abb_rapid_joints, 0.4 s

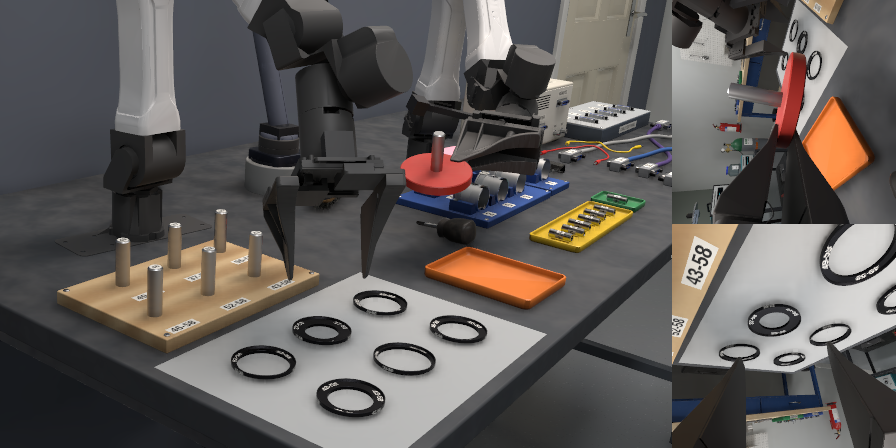R joints 7 -3 125 30 111 36, 393 -299 62, 48 -31 -82, 56 83 2, 75. L joints 29 5 145 -41 53 80, 337 -8 122, 38 -89 -25, -11 23 -97, 12. Camera 940 -905 378, -63 71 -31, 73 68 8
T_ROB_R: MoveAbsJ [6.7,-3.0,124.6,29.8,111.3,35.9], vmax, fine, tool0;
T_ROB_R: g_MoveTo 74.8;
T_ROB_L: MoveAbsJ [28.8,4.8,144.8,-41.3,53.4,79.6], vmax, fine, tool0;
T_ROB_L: g_MoveTo 11.8;

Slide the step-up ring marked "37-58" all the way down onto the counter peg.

T_ROB_R: MoveAbsJ [6.2,-0.5,125.1,28.1,113.2,38.3], vmax, fine, tool0;
T_ROB_L: g_MoveTo 1.8;
